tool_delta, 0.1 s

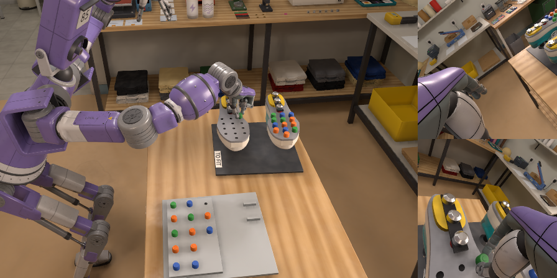R 98 745 1130, 3 100 3, 68 -4 74, 5, tips 16 31 124, 16 59 125, 7 44 64, -10 43 56. L -223 553 1521, 0 100 0, -100 0 -10, 96, tips 15 12 123, 21 -106 124, 4 -106 125, -13 -107 122. Base. Camera 911, -1 60 80, 100 1 0

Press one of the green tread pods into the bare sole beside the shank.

R500500505500500500495t501512497i502490497m500500500r500499500 L500500500 B500500500
